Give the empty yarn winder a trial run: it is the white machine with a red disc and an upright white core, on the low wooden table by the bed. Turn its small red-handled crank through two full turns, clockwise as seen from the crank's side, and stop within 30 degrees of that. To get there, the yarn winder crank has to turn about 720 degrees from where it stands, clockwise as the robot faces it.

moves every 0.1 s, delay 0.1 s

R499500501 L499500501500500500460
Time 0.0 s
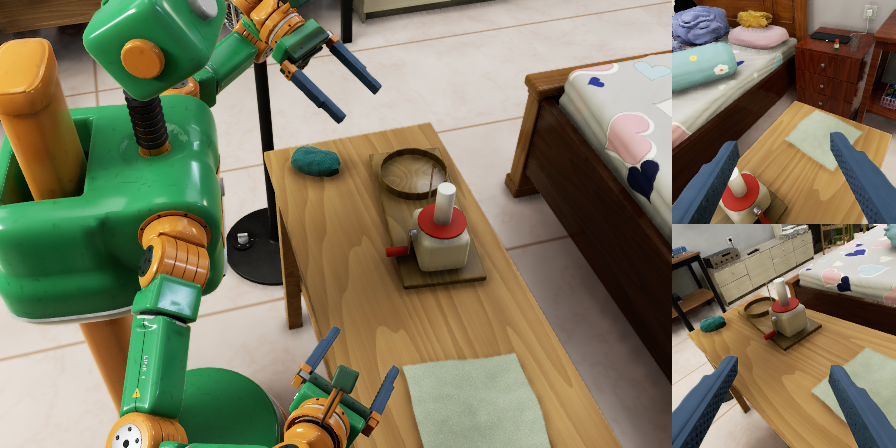C547 R509705384534537587583531454080e444701349 L510669470571544445439500421080e464681537

L500501501500498501460
L502502500499496503460
L506506499498492506460
L508511499498488509461
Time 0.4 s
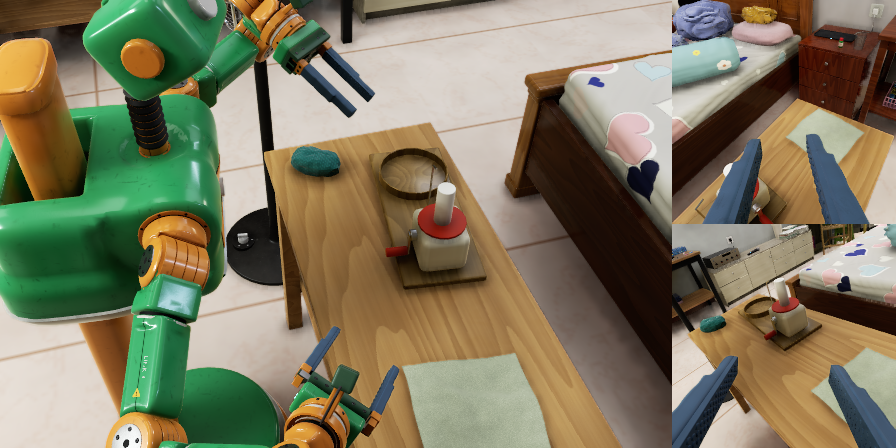C547 R509705384534537587583531454080e444701349 L511670470572547449444496417018e466679535

L509516498499486510500
L508521497499485510500
L506525497500484509500
L505527498501483508500
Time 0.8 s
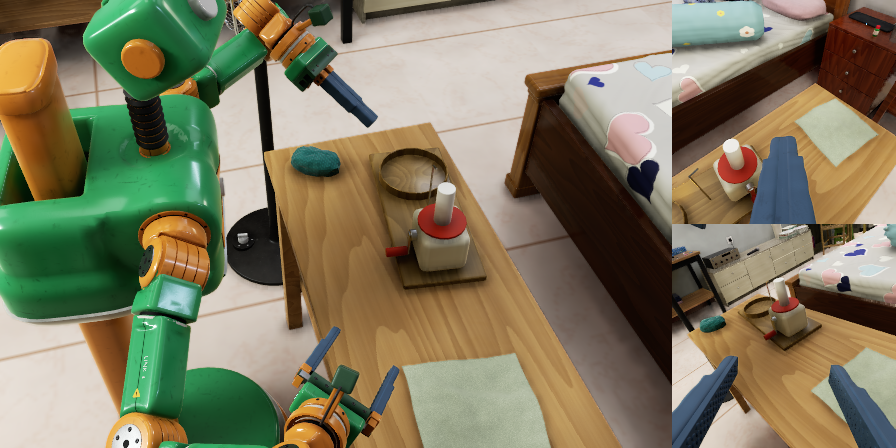C547 R509705384534537587583531454080e444701349 L515679468573558465464489407000e472676530

L504531498502483507500e512491486
L503535497503483506500e510487486
L502538498504483505500e511487483
L502540499504482504500e514489478
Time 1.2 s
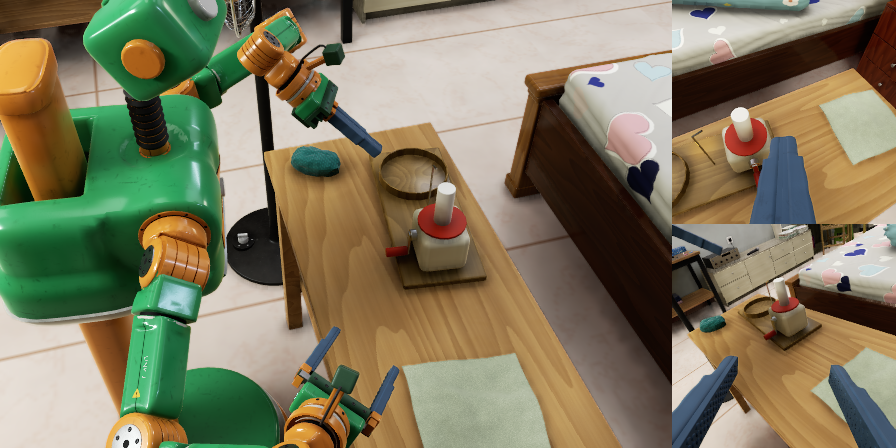C547 R509705384534537587583531454080e444701349 L518694467574565487490491401000e477671523

L502543499504482503500e516492473
L502546499504482501500e516492468
L503549499504483499500e516495462
L504551499505483498500e516500456
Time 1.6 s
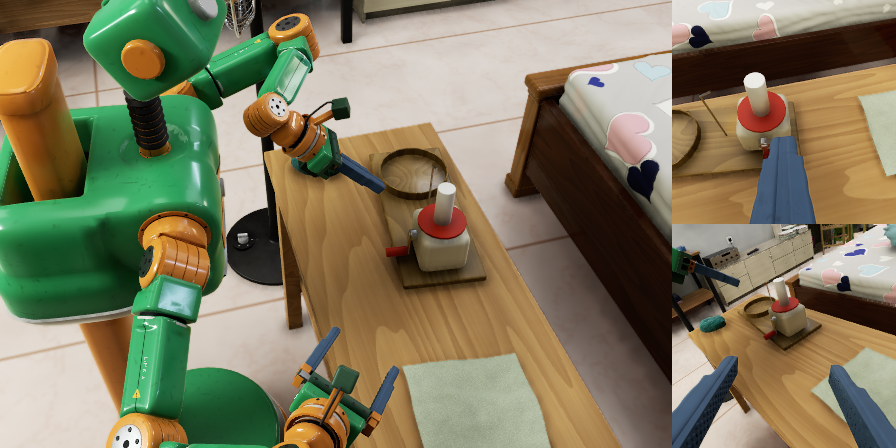C547 R509705384534537587583531454080e444701349 L520714466575566511517497402000e484668509

L505551498504484497500e514508452
L506552497503485496500e510515449
L506549496503487495500e507526456
L506545495502489495500e504537467
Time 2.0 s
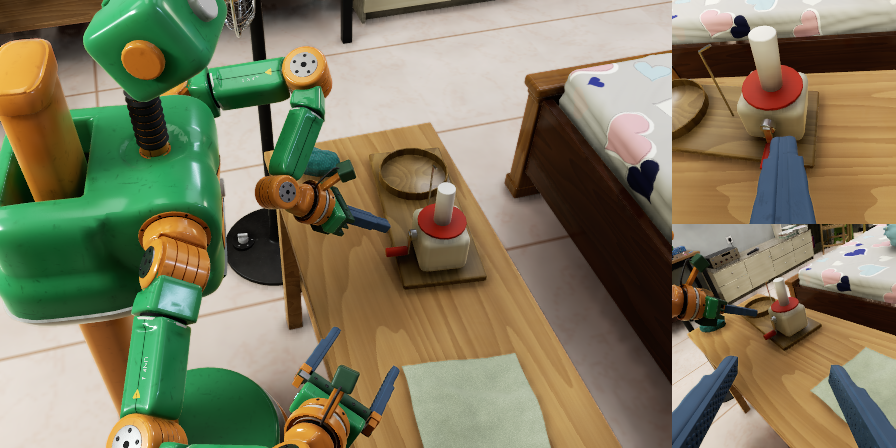C547 R509705384534537587583531454080e444701349 L523736464575558532539501408000e489675488

L504536495500493496500e500534479
L502525497500496498500e498524487
L500514498500498499500
hold
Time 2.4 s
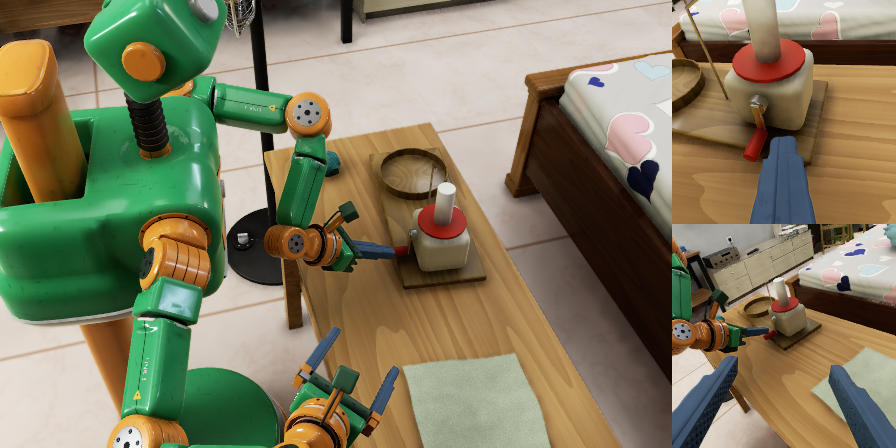C547 R509705384534537587583531454080e444701349 L525746463575554539546500411000e489686481

hold
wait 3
L499500501
hold
hold
